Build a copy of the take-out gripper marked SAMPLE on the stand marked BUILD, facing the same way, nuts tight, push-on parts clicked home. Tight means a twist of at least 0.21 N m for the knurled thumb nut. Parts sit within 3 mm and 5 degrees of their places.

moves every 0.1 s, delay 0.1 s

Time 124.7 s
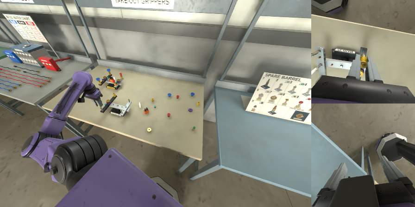C548 R633612231500600500426500433094e613586155 L404635365500600500405500532018e390603285 E534548

L499512499
L500512500
L500510500
L500507500
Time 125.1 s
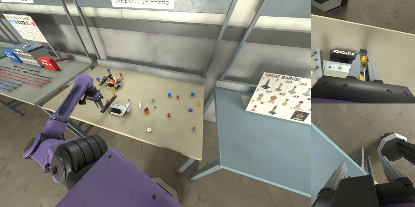C548 R633612231500600500426500433094e613586155 L404639365500600500405500532018e391605285 E534548

hold
hold
hold
L500504500
L500509500e504508499
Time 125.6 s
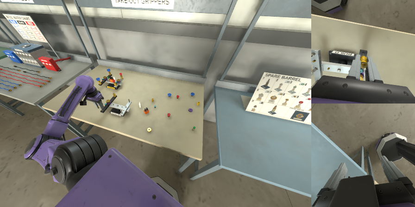C548 R633612231500600500426500433094e613586155 L404640365500600500405500532018e391605284 E534548

L500514500e506511498
L500515500
L500513500
L500510500
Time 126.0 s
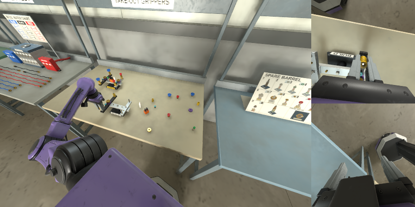C548 R633612231500600500426500433094e613586155 L404645365500600500405500532018e393609284 E534548

hold
L500502500
hold
hold
L500500500500500500513
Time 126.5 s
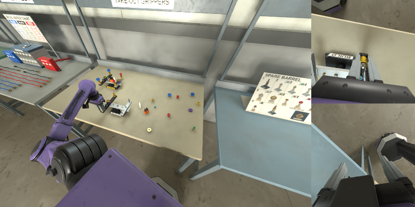C548 R633612231500600500426500433094e613586155 L404647365500600500405500532018e393609284 E534548

hold
hold
hold
L500496500
L500490500
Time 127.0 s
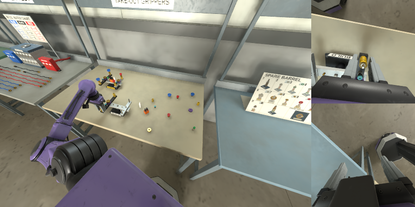C548 R633612231500600500426500433094e613586155 L404647365500600500405500532031e393609284 E534548

L501478500
L503463500e491481507
L516459501500503500515
L534468503500507500500
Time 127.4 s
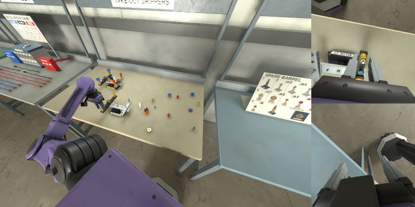C548 R633612231500600500426500433094e613586155 L405638365500600500405500532033e391603285 E534548

L551483505499510500500
L560496506499512500500e502485524
L564503506499513499500e505487526
L565507506500514499500e507486528
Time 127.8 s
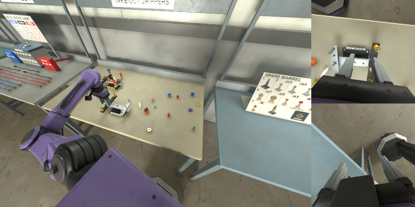C548 R633612231500600500426500433094e613586155 L422632367499600500410499543046e391597293 E534548

L565509506500514499500e509481532
L565511506500514499500e510472535
L564512506501513499500e512459538
L563515506501513499500
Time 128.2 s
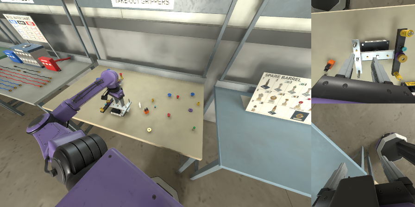C548 R633612231500600500426500433094e613586155 L445635369499600499418500557046e394587306 E534548

L561517506501513499500
L560519508501513499500e545417547
L558520508501512499500e555436543
L558521507500512498500
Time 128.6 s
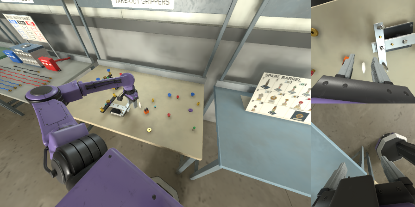C548 R633612231500600500426500433094e613586155 L466641371498600500428499569046e408559322 E534548

L551519505500510498500
L538514504501508498500
L523508502501505498500
L511503501
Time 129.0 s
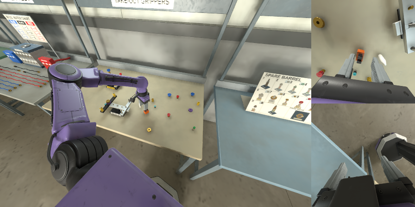C548 R633612231500600500426500433094e613586155 L482647373499600499436500577046e422554330 E534548

hold
hold
L500500501
hold
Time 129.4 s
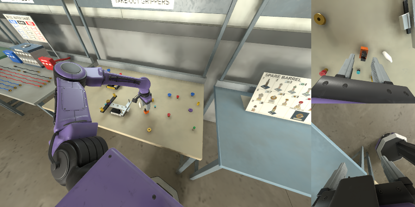C548 R633612231500600500426500433094e613586155 L484648373500600500437500578046e423554331 E534548

L500503501
L499508501
L499516501
L499525501
L500529501
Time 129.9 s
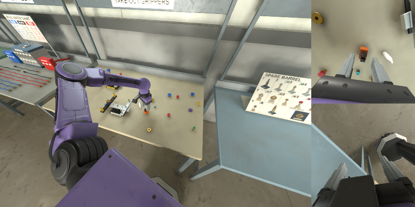C548 R633612231500600500426500433094e613586155 L484651373500600500437500578046e424555332 E534548

L500530500e509512507
L500525500
L500518500
L499511500
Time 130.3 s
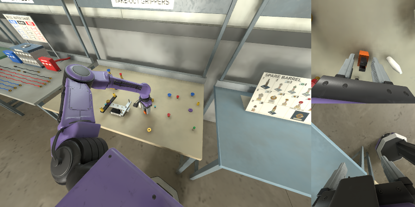C548 R633612231500600500426500433094e613586155 L483661373500600500437500578046e428559334 E534548

hold
hold
hold
L500500500500500500460
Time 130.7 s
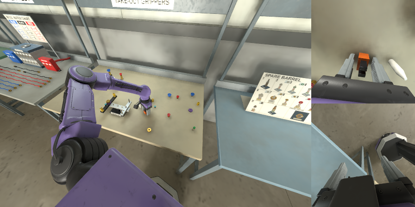C548 R633612231500600500426500433094e613586155 L483663373500600500437500578046e428559334 E534548

L500500500500500500460
L500500500500500500472
hold
hold
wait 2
